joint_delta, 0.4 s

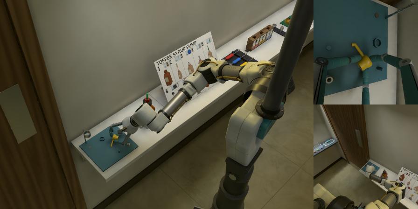R joints 60 19 -102 94 22 -62 133, 619 83 21, 54 17 -83, 72 -61 34, 22, tips 0 -18 199, 13 8 199, -17 9 199. Torso joints 513. Base. Camera -192 815 1410, 41 -55 -73, -79 -61 1

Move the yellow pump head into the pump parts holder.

R500500500500500500500506t500497500i503502500m497502500 B500500500
